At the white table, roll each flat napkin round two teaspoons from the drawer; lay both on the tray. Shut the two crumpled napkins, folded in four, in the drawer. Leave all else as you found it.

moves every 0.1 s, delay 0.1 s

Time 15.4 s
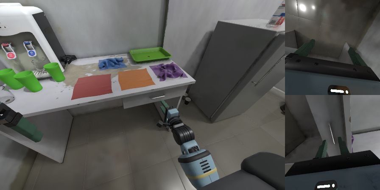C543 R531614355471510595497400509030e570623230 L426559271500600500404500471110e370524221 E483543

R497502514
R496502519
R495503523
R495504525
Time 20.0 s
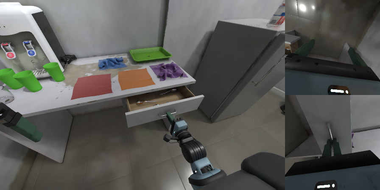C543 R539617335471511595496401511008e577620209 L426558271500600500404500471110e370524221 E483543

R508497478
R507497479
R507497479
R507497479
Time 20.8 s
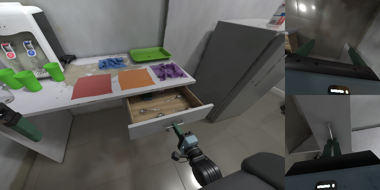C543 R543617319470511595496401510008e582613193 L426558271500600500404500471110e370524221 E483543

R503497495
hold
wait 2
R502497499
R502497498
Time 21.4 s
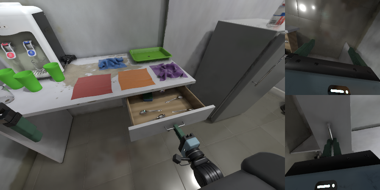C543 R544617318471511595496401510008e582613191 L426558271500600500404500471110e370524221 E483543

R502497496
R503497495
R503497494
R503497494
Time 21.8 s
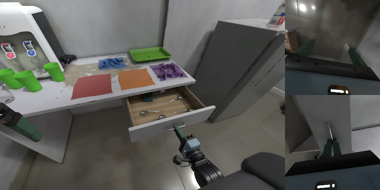C543 R544617316471511595496401510008e583611189 L426558271500600500404500471110e370524221 E483543

R503497494502501501500
R503497494
R503497494501501501500
R503497494
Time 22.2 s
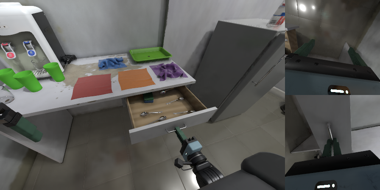C543 R545617314471510595497401510008e583610187 L426558271500600500404500471110e370524221 E483543

R503497494
R503497494
R503498494
R503498494
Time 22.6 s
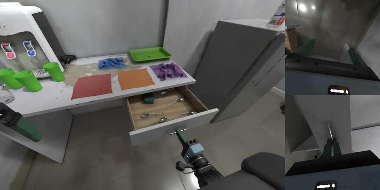C543 R546617312471510595497401510008e584608185 L426558271500600500404500471110e370524221 E483543

R503498494501501501500
R503498494
R503498494
R503498494
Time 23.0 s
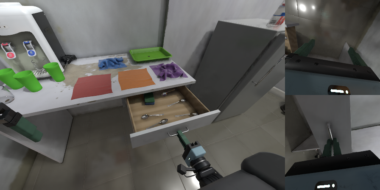C543 R546617309471510595497400509008e585607182 L426558271500600500404500471110e370524221 E483543

R503498494
R503498494
R503498494
R503498494
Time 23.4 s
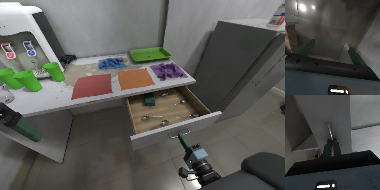C543 R547617307471510595497400509008e585605180 L426558271500600500404500471110e370524221 E483543

R503498494
R503498494
R503498494
R503498494
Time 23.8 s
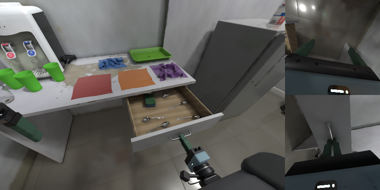C543 R548617305471510595497400509008e586603178 L426558271500600500404500471110e370524221 E483543

R503498494
R503498494
R503499494
R503499493
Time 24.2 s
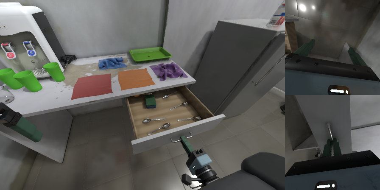C543 R549617302471510595497400509008e587601176 L426558271500600500404500471110e370524221 E483543

R503499493
R503499494
R503499493
R503499491
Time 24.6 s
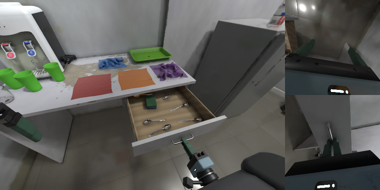C543 R549617301471509595497400509008e587600175 L426558271500600500404500471110e371524220 E483543

R500499499500500500500
hold
hold
hold
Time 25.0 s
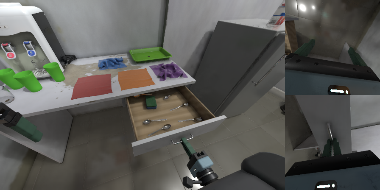C543 R549617301471510595497400509008e587600175 L426558271500600500404500471110e370524221 E483543

hold
hold
hold
hold
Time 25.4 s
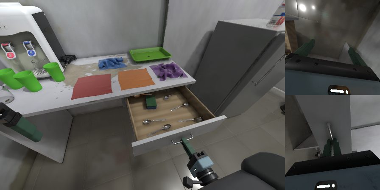C543 R549617301471510595497400509008e587600175 L426558271500600500404500471110e370524221 E483543

hold
hold
R500500500500500500500
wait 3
R500500500500500500524
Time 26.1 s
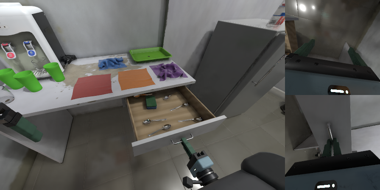C543 R549617301471510595497400509008e587600175 L426558271500600500404500471110e370524221 E483543

hold
hold
hold
R500501498
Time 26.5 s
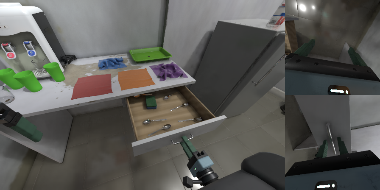C543 R549617301471510595497400509032e587600175 L426558271500600500404500471110e370524221 E483543

R502500494
R503499489
R505498483501500501500
R506495479503500501500
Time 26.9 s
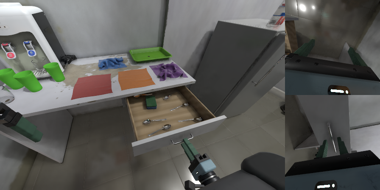C543 R550617296471509595497400509032e588596171 L426558271500600500404500471110e370524221 E483543

R505485486507500502500
R502475496512500504500
R501469501515500505500
R500466502516500505500
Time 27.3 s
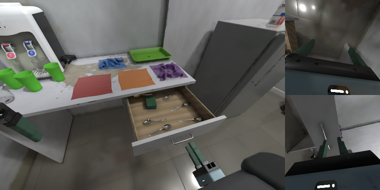C543 R552607293471492595502400493032e590592169 L426558271500600500404500471110e370524221 E483543

R500464502517500505500
R500464502517500505500
R500465504516500505500
R499467508514500504500
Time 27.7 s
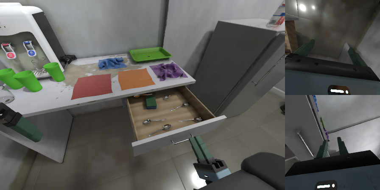C543 R552591294472467590510406468032e590596172 L426558271500600500404500471110e370524221 E483543

R494470522508499502500
R490474536501499501500
R488476542498499500500
R487478542497498499500
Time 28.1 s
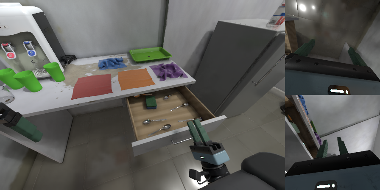C543 R548579308472461588512408463032e587608186 L426558271500600500404500471110e370524221 E483543

R487484541494498498500
R486490540491498496500
R485498537487497495500e495518550
R485503535484496494500e499514551
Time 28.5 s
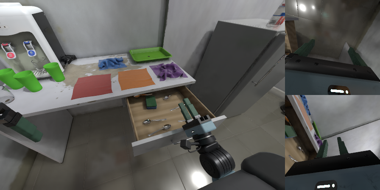C543 R541573325467473590509404475032e583619209 L426558271500600500404500471110e371524221 E483543

R485506534483496494500e498510553
R484507533483496493500e498506556
R485509528483496493500
R488510521484497493500
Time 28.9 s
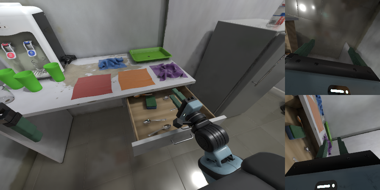C543 R535576339460500592500400500032e582622232 L426558271500600500404500471110e370524221 E483543

R489512512484497492500
R490514505484496492500
R491515503485496492500
R491516502485497491500
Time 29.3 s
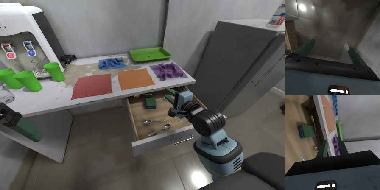C543 R530582343457526586487403523032e581621246 L426558271500600500404500471110e370524221 E483543

R491515502484497491500
R492515501484497492500e499492531
R492515501485496492500e498491529
R492514501485496492500e494490528
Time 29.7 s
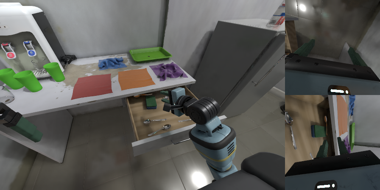C543 R526589344458551575474414543032e580617259 L426558271500600500404500471110e370524221 E483543

R492514501485497492500
R492514501484497491494
R493513499484498492500
R494512497485501493500
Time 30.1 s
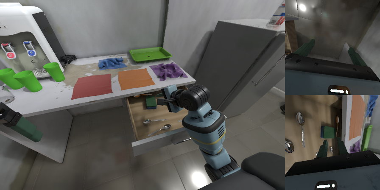C543 R523595344463572559462430561026e575613270 L426558271500600500404500471110e370524221 E483543

R496511494485504494500
R497509492485507494500
R497508490486508494500e489491515
R496507490486508494500e515481525
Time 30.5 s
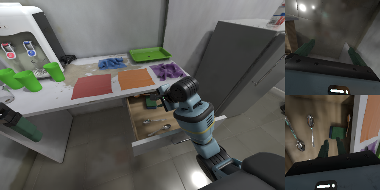C543 R521599340475586544463450578026e569609277 L426558271500600500404500471110e370524221 E483543

R497507491486508495500e536469535
R499509491485508495500e536463535
R499509490485508494500e526464531
R498508490485508494500e515467526
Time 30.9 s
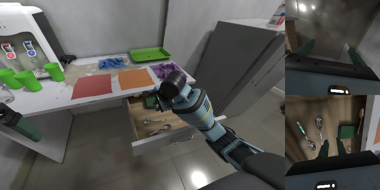C543 R520603336488596527470471591026e582595291 L426558271500600500404500471110e370524221 E483543

R498507490485508495500e508473520
R498506491486507496500e503477516
R498505492489506496500e501482512
R498504493491505497500e499487509
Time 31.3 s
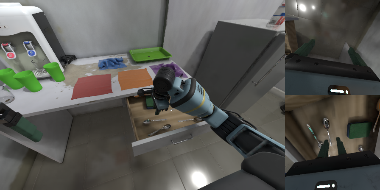C543 R519606332497600508479492597026e584584299 L426558271500600500404500471110e370524221 E483543

R498503495493503498500e499492506
R499502498496502499500e499495503
R500501499
hold
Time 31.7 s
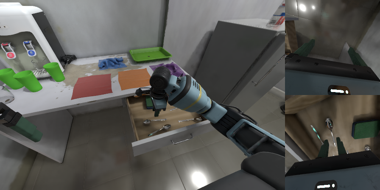C543 R519607331500600501482499598026e583582300 L426558271500600500404500471110e370524221 E483543

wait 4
R500501500
R500502500
hold
hold
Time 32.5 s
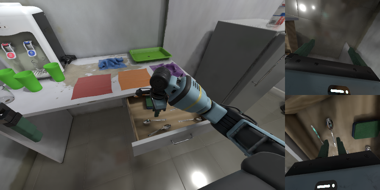C543 R519607331499600501482499598026e584582300 L426558271500600500404500471110e370524221 E483543

hold
R500503500e502498501
R500508500e504496501
R500513500499500500500e506495501
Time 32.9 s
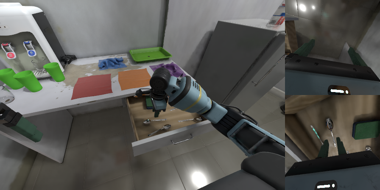C543 R519609331500600501482499598026e585581300 L426558271500600500404500471110e370524221 E483543

R500518500e507495501
R500522500e507497501
R500523501e505501498
R501521501500499500500
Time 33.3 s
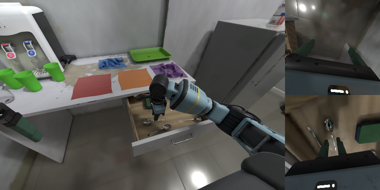C543 R519618331500600500482500598026e587580300 L426558271500600500404500471110e370524221 E483543

R501519500
R500516500
R500510500
R500505500
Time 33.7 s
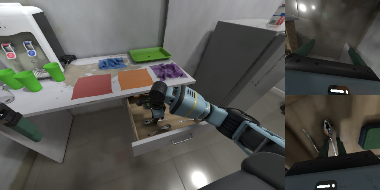C543 R519625331500600500481500598026e588583299 L426559271500600500404500471110e370524221 E483543

R500501500
hold
hold
R500500500500500500474
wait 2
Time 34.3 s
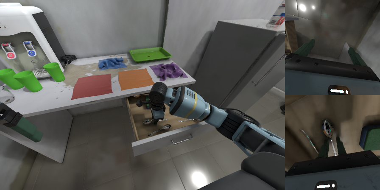C543 R519625331500600500481500598011e588583298 L426559271500600500404500471110e370524221 E483543

hold
hold
hold
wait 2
R500495500
